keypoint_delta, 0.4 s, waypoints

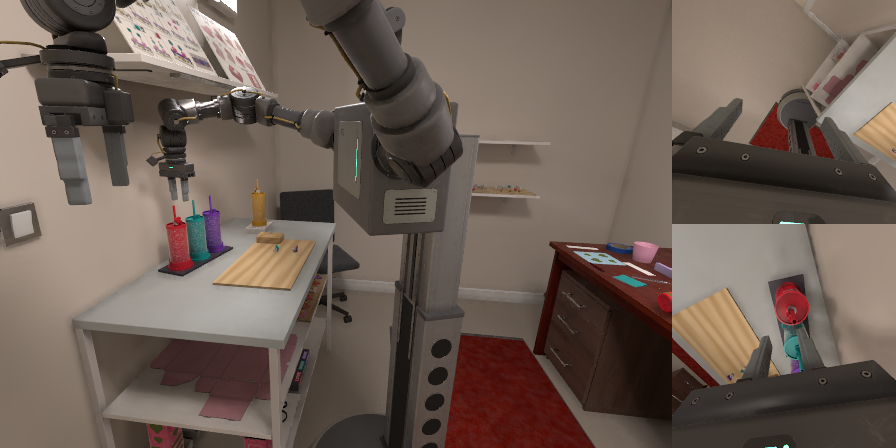R -544 257 1162, 0 100 0, -96 0 29, 36. L -299 81 429, 0 100 0, -22 0 98, 110. Base. Camera 1380, 1 28 96, 100 -2 0

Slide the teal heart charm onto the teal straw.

R624532570504500515499501485 L500499502499501500499500500 B500500500
